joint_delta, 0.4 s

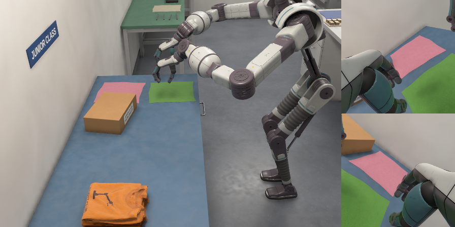R joints 97 46 -79 108 39 -67 62, 797 -125 945, 13 2 -99, 99 11 13, 40, tips 21 28 153, 30 88 155, 6 88 155. L joints 88 43 -68 108 36 -71 56, 793 115 941, 13 -2 -99, -98 12 -13, 40, tips 21 -28 153, 30 -88 154, 6 -88 155. Torso joints 454. Base. Camera 682 2127 1892, 4 -86 -51, -100 -2 -4

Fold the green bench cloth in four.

R501451484402523522474500t500500500i500500500m500500500 L502460493407513509481500t500500500i500501500m500501500 B500500500
